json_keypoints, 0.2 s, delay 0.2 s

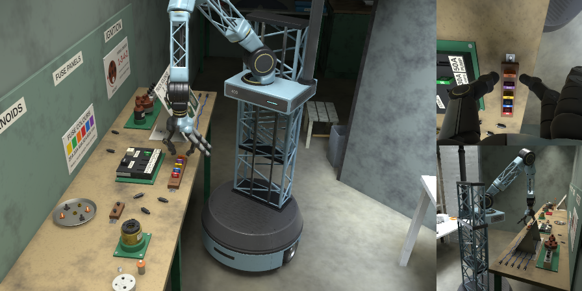R 551 -83 64, 0 0 -100, -48 88 0, 42, tips 0 -33 176, 30 122 159, 0 32 178, -30 122 159. Camera 1707 896 1003, -71 -48 -52, -57 82 2
{"arm": {"points": [550.7, -83.5, 184.3, 565.7, -110.3, 64.3, 535.9, -56.4, 64.3], "thumb": [0.0, -33.4, 176.2], "index": [30.3, 122.0, 159.4], "middle": [0.0, 31.5, 178.2], "ring": [-30.3, 122.4, 159.1]}}

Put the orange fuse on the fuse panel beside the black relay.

{"arm": {"points": [550.9, -82.9, 168.1, 565.7, -109.5, 48.0, 535.8, -55.4, 48.2], "thumb": [0.0, -33.5, 176.2], "index": [30.3, 126.0, 155.5], "middle": [0.0, 32.5, 178.1], "ring": [-30.3, 125.9, 155.7]}}
